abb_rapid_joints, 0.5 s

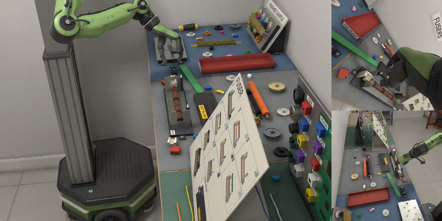R joints -28 44 133 -72 29, 342 -354 141, -1 -38 -93, 100 -7 2, 23, tips 15 20 125, 15 74 125, 7 44 74, -10 40 66. Torso joints 866. Base. Camera 158 -1817 843, 8 84 -53, 99 -14 -6
MoveAbsJ [-28.4,43.7,132.6,-72.5,29.4], vmax, fine, tool0;
g_MoveTo 23.4;
Set_thumb [14.7,20.2,124.7];
Set_index [14.9,73.5,125.2];
Set_middle [6.7,43.7,74.0];
Set_ring [-9.9,40.3,66.1];
Set_torso [865.7];
Set_base [0.0,0.0,0.0];

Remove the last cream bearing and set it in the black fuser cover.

MoveAbsJ [-28.7,44.7,133.4,-73.1,30.4], vmax, fine, tool0;
g_MoveTo 23.3;
Set_thumb [14.9,20.6,124.3];
Set_middle [6.7,43.6,73.4];
Set_ring [-9.9,40.3,66.2];
Set_torso [841.7];
Set_base [0.1,0.0,0.0];
